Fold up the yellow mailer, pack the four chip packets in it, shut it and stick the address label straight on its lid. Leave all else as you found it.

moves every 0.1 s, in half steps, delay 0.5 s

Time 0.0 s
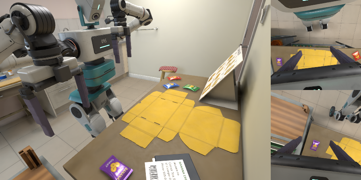C527 R443564330500600500541500591128e374522347 L478547439500600500541500591128e515494503

hold
B500500494
B499500480
B497500463
R496500498 L498500498 B496500449
B496500442
R498500500 B496500442
L500500500 B497500451
B498500466
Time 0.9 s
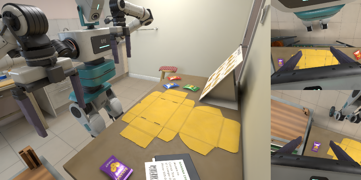C527 R433564329500600500547500589128e366522349 L475547435500600500546500589128e516494497

R502500500 B499500484
R506500500 L504500502
hold
hold
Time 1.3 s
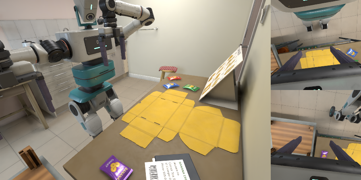C527 R403564328501600500562500578128e342523360 L464547426500600500562500579128e516494480

hold
R513508481490500497460 L512508493496492500460
R528518458478500493460 L527516487492482500460
R545526438463498488460 L543522480488472501460
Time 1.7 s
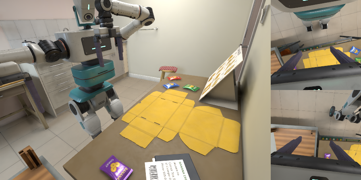C527 R401564329500600500563500578128e339522362 L463547425500600500563500578128e515494477

R558526421453496484500 L555528473484466501500
R570514412447492481460 L561528471482462501460
R576498414445488477460 L565526473482460501460
R582480426447482477460 L565522475484458503460
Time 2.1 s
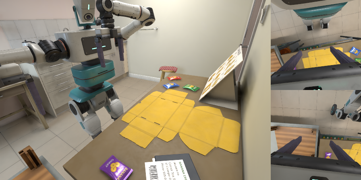C527 R404566324503600492563505577128e339522362 L466549424500600497557503582128e517495479

R587464435449478477460 L565518477484458505460
R593454449449474479460 L567516478484460505460
R596446463451470479460 L567514480486460507476
R599442479455466480460 L569512480488458507500
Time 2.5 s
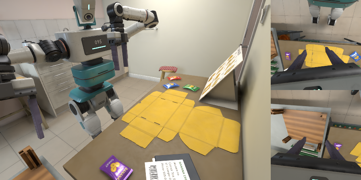C527 R421568304519586452560528575088e339524362 L481556417502599483528516595053e524499487

R600440495457464482460 L569510482488458507500e511506527
R601440509459462482460 L569508484488458507500
R599442521461460484477 L571504486490458507500
R598446533463460486500 L571506488490458507500
